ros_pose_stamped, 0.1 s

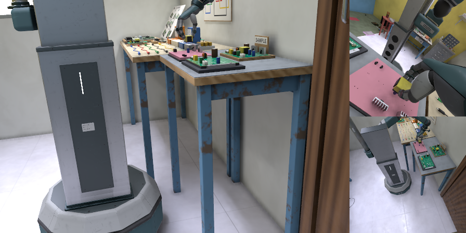R 101 -494 898, -12 0 -99, 3 100 0, 28, tips 15 25 124, 24 67 125, 7 68 125. Base. Camera -1339 -76 993, 93 -21 -31, -24 -97 -6
pose: {position: {x: 0.1010, y: -0.4943, z: 0.8985}, orientation: {x: -0.016, y: -0.998, z: -0.001, w: 0.060}}
gripper: {position: 0.0277}
thumb: {thumb_x: 0.0150, thumb_y: 0.0249, thumb_z: 0.1241}
index: {index_x: 0.0242, index_y: 0.0674, index_z: 0.1254}
middle: {middle_x: 0.0068, middle_y: 0.0679, middle_z: 0.1251}
base: {forward: 0.0000, left: 0.0000, turn_left: 0.000}

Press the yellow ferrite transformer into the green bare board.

pose: {position: {x: 0.0999, y: -0.4943, z: 0.8988}, orientation: {x: -0.016, y: -0.998, z: -0.001, w: 0.059}}
gripper: {position: 0.0131}
thumb: {thumb_x: 0.0169, thumb_y: 0.0433, thumb_z: 0.1193}
index: {index_x: 0.0222, index_y: 0.0576, index_z: 0.1230}
middle: {middle_x: 0.0061, middle_y: 0.0600, middle_z: 0.1227}
base: {forward: -0.0508, left: 0.0000, turn_left: 0.001}
